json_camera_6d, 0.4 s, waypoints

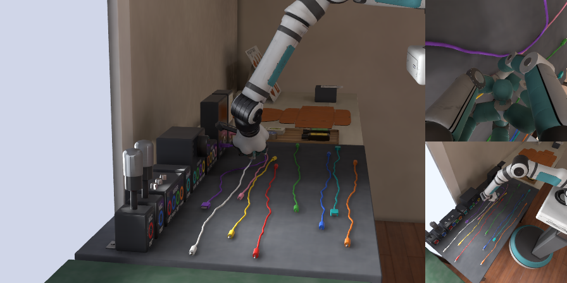R 124 46 2023, 12 54 83, 97 -23 1, 17, tips 0 14 125, 17 -6 146, 11 14 146, 15 -10 103, 22 8 80. Base. Camera 519, 0 -98 -21
{"arm": {"position": [0.124, 0.046, 2.023], "rotation": [-0.198, -0.810, 0.552, 0.973, -0.232, 0.008], "gripper": 0.017, "thumb": [0.000, 0.014, 0.125], "index": [0.017, -0.006, 0.146], "middle": [0.011, 0.014, 0.146], "ring": [0.015, -0.010, 0.103], "little": [0.022, 0.008, 0.080]}, "base": [0.000, 0.000, 0.000]}

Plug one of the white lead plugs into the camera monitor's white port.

{"arm": {"position": [0.133, 0.030, 2.056], "rotation": [-0.391, -0.785, 0.480, 0.917, -0.287, 0.278], "gripper": 0.026, "thumb": [0.000, 0.028, 0.100], "index": [0.010, 0.007, 0.140], "middle": [0.013, 0.000, 0.139], "ring": [0.012, -0.017, 0.093], "little": [0.020, 0.006, 0.094]}, "base": [0.000, 0.000, 0.000]}
